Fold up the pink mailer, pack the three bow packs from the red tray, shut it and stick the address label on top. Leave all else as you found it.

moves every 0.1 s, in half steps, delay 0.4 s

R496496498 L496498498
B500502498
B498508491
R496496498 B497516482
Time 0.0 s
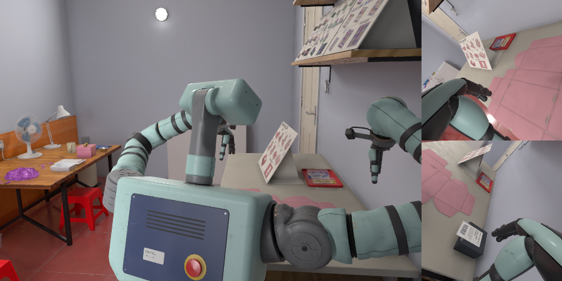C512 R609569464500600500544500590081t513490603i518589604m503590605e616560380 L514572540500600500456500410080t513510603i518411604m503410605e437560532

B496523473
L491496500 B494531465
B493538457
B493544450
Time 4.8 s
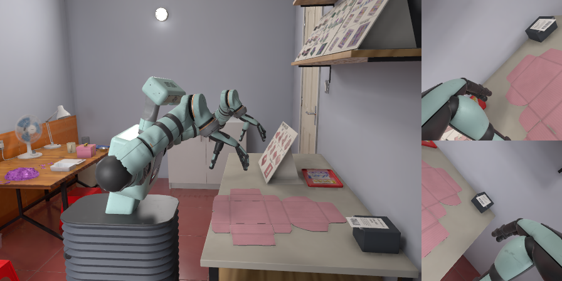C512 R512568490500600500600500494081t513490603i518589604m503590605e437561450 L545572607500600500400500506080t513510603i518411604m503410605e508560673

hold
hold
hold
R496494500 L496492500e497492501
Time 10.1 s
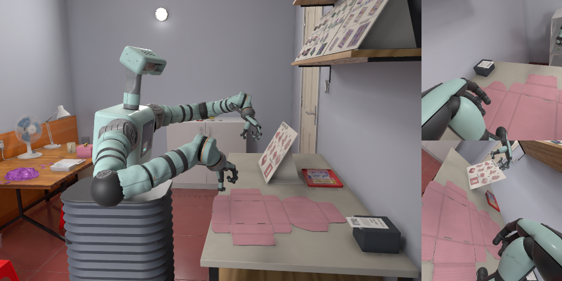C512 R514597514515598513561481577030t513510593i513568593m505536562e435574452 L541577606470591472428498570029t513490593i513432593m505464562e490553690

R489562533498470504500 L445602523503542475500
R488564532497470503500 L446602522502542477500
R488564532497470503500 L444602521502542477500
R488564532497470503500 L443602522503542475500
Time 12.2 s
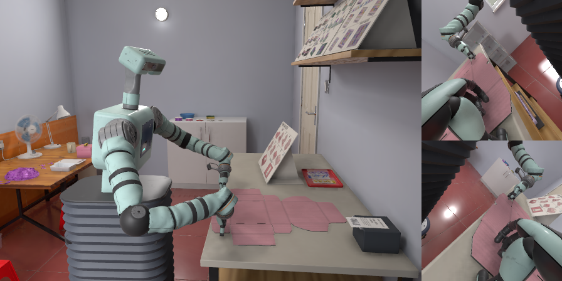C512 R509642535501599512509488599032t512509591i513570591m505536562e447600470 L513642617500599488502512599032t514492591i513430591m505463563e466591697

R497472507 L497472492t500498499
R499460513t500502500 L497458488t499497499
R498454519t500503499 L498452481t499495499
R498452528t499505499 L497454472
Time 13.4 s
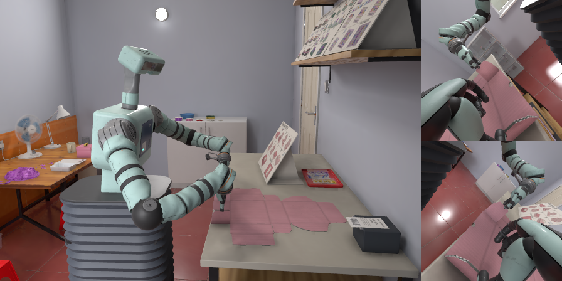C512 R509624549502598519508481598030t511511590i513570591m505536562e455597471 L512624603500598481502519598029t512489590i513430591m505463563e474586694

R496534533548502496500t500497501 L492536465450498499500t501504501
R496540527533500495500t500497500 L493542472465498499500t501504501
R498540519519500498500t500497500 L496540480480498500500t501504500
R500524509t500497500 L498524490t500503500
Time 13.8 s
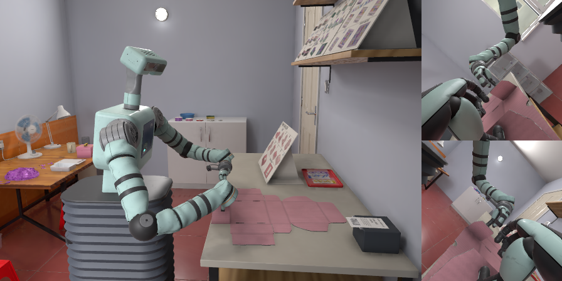C512 R511627561504585553507447584028t513513590i513570591m505536562e448610481 L512627591498585447502553585027t512486590i513430591m505463563e467601688

R497504501 L498504499
R501474489497500501500 L502472510502500501500t501503500
R502436472493500501500 L505436527506500501500
R500414452484500501500t501498500 L506416549515500500500t501502500
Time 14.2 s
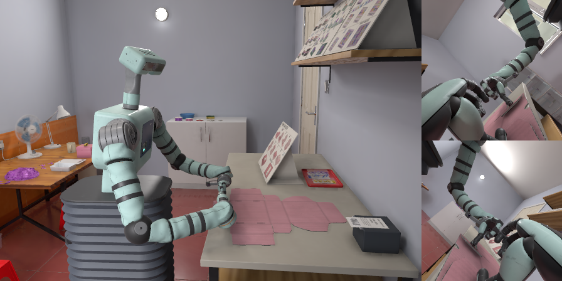C512 R510634566506571570506429570031t513510591i513570591m505536562e442619493 L511634586499571429501571571031t512490591i513430591m505463563e457614676

R503418435475500502500t501500500 L510418564526502501500t501500500
R526448424466498502500t500501500 L533446572536502499500t500499500
R556478420459498503500 L563476573540502499500
R587498430461498504500 L593498560538502500500
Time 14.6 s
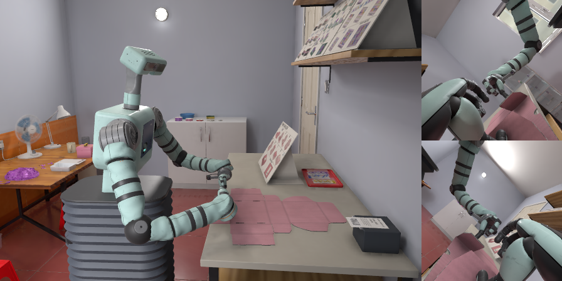C512 R511623560505576565507435576032t513508591i513570591m505536562e444613484 L513623592499576435501565576033t513492591i513430591m505463563e460607685

R605510445468498503500 L611510546533502500500
R611514450469498501500 L614514539531502499500
R609516455470498499500 L612516534532502497500
R602526465473506492500 L606526524527494488500
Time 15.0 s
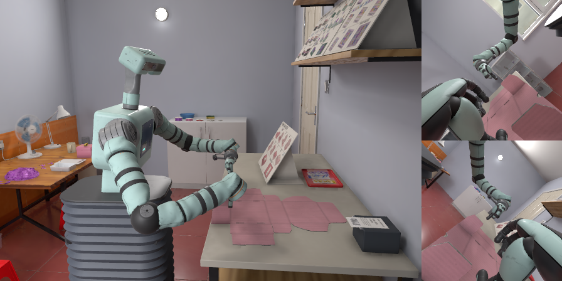C512 R520617544504590544507456590032t513509591i513570591m505536562e453601474 L523617606499590456502544590032t513491591i513430591m505463563e469593693

R594538477477518483500 L595538513522482481500
R586550489480526476500 L589550503517474473500
R577554496483530470500 L579554496512472468500
R547534499488520477500 L546536497508480477500
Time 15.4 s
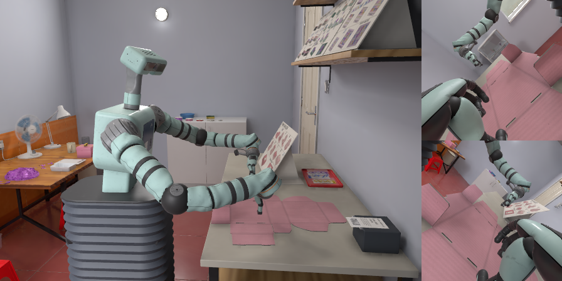C512 R545622533502597523506477597032t513509591i513570591m505536562e473589480 L549621615500597477504523597032t513491591i513430591m505463563e486583683

R514512502 L512512497
hold
hold
hold
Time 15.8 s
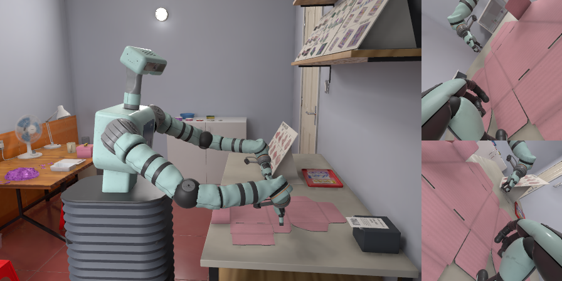C512 R563632530520598509521487597032t513509591i513570591m505536562e480588490 L568632617519598489490513599032t513491591i513430591m505463563e492585671

hold
R497496503
L496496500
hold
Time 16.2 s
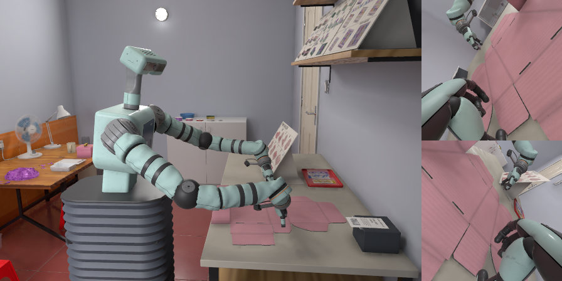C512 R564633530523597507522488597032t513509591i513570591m505536562e480589491 L569633616522597490488512598032t513491591i513430591m505463563e492586671

hold
L498496499
R497496501
R497506501 L498506499
R497522501500502500500 L501524498
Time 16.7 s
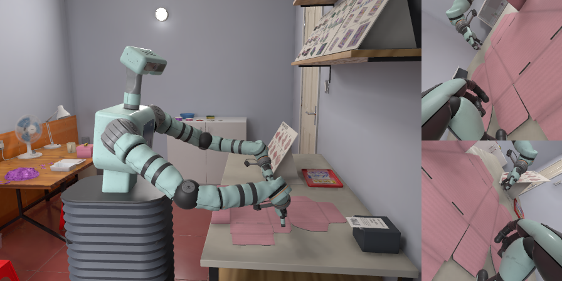C512 R564633530523597507522488597032t513509591i513570591m505536562e480590491 L569633616522597490488512598032t513491591i513430591m505463563e491586671

R497534503 L501536498
R497540503 L501538498500502500500
R498530510 L501528489
R498510523 L499510478
R498500523 L497500477
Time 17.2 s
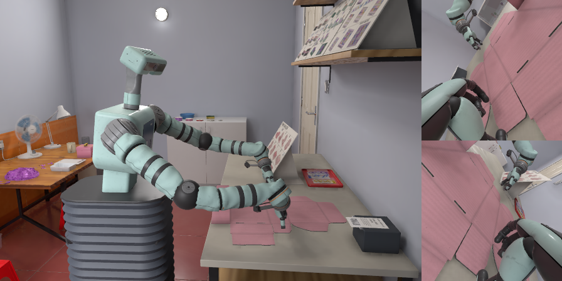C512 R564636530523597507523488597032t513509591i513570591m505536562e480590492 L569636616522597490488513598032t513491591i513430591m505463563e492587670

L497500488
R498492508 L497494492
R500480509 L497480492t501497499
R499466513 L497466488
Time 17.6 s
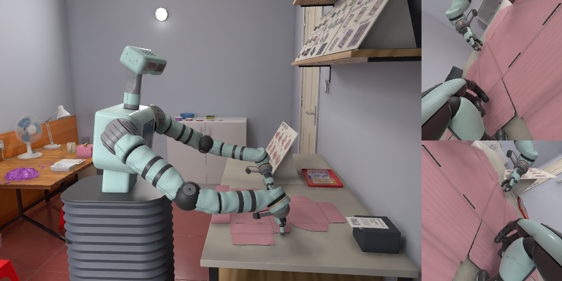C512 R564642533523597507523488597031t512509591i513570591m505536562e480593495 L570642614522597490489513599032t512491591i513430591m505463563e492589665

R496454518t502503498 L494456484e507480508
R497450525t502505498 L494452475t501495498
R499454535 L493452466
R500460544504502500500t503506497 L494460455496500500500t503494498
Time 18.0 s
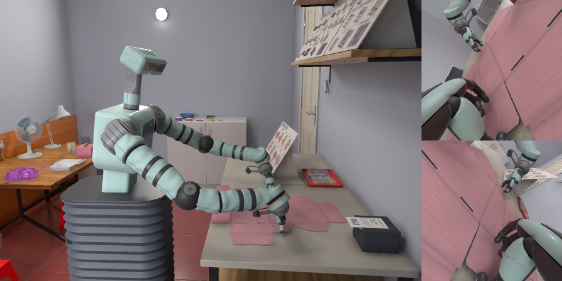C512 R565640534523597507523488597035t512506592i513570591m505536562e481592494 L570640612522597491489512599034t512494592i513430591m505463563e493588666

R502468554512502499500t503507497 L496468447489500499500
R503480561522500495500t505506498 L496480441478500499500
R503494561536500493500 L495492438464500497500t505497499
R504506554546500490500 L496506446453500496500t505500499
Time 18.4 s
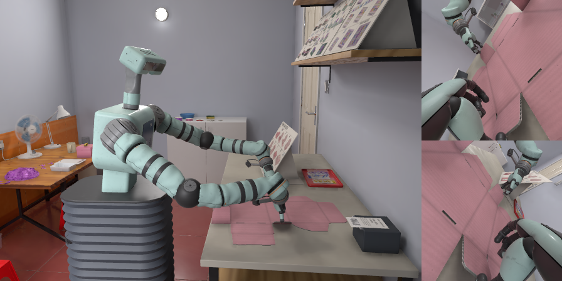C512 R565631538523597506523488597035t511506592i513570591m505536562e482589493 L569631609522597491489512599034t510493591i513430591m505463563e494584667

R501516547550500488500t505496500 L495516454449500496500t505503500
R499516541552502487500t502496500 L494518460446498493500t502503500
R495528535550502488500t501496500 L490528465449498492500t501504500
R495538531540500490500t499496500 L492538470459498494500t500504500
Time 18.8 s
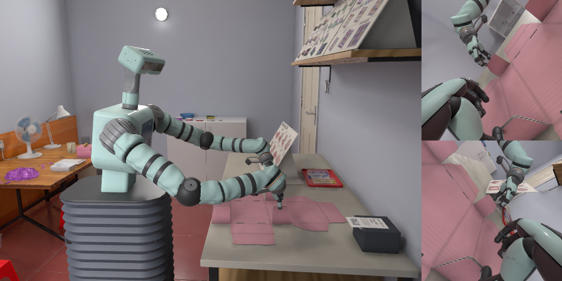C512 R565623550526594521522473594025t511515589i513570591m505536562e482591497 L568623597524594476490527596026t511486589i513430591m505463563e494586664

R498544523526500492500t499496500 L495544478473498496500t499504500
R498534514513502495500t498496500 L496536485486500498500
R497514507 Lt498502500
R499496497499500502500t499498499 L497496501500500500500t499502500
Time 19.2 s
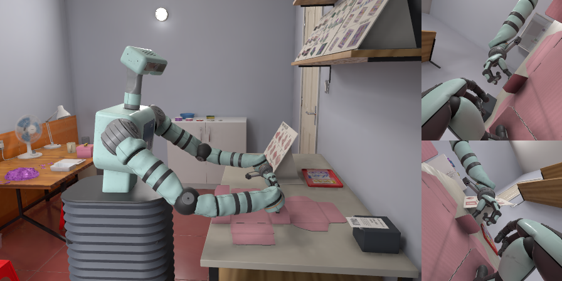C512 R566629560534578553519439577029t516512590i513570591m505536562e478601507 L568629587527578443491561579029t515488590i513430591m505463563e489598654

R503462484497500503500 L504462515502500501500
R502428468492500503500t502498499 L503428532508500502500
R490414454485500504500 L494414548517500501500e500478581
R476424438476498504500t501500500 L482424564526500501500t500499500e505462590
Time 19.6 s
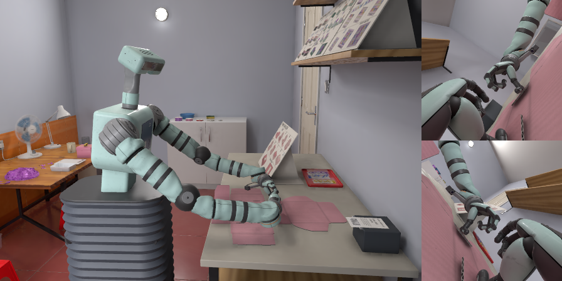C512 R565634563537569562516429569031t511509591i513570591m505536562e479601514 L567634583528570434492570571031t512490591i513430591m505463563e489599645

R459452426465496508500t500501500 L469450578533502504500
R446480420465492515500 L456480586537508510500
R436500418467484520500 L447502588536518517500t500499500
R431512420469476523500 L442512588533524519500
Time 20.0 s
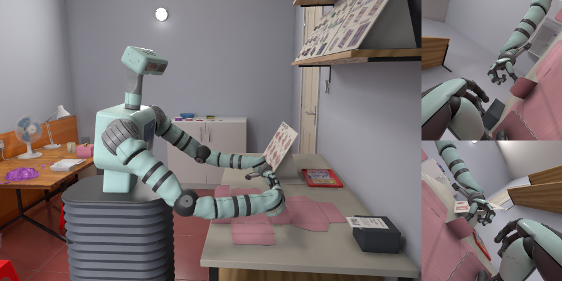C512 R566622557535575556519436574033t513508591i513570591m505536562e477602504 L569623590528575440491564576033t513492591i513430591m505463563e488598658

R428518421472472527500 L438514588531528523500
R432524423476476524500 L441524585528524521500
R442534425478482519500 L452536581524518515500
R451548429481490513500 L461546577522512510500
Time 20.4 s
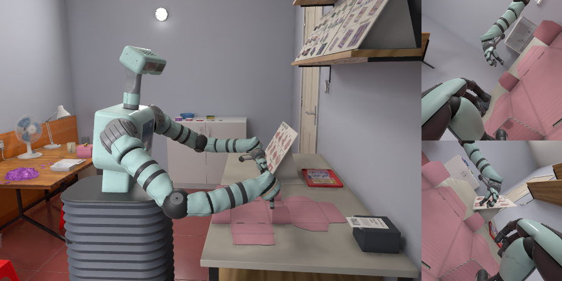C512 R555617539524590536518459589032t513509591i513570591m505536562e472595486 L559618609519590461493541591032t513491591i513430591m505463563e486589678

R459558431484496506500 L468558574517506506500
R471548447488498503500 L479548556513502501500
R487520476 L488520525506500501500
R496502494
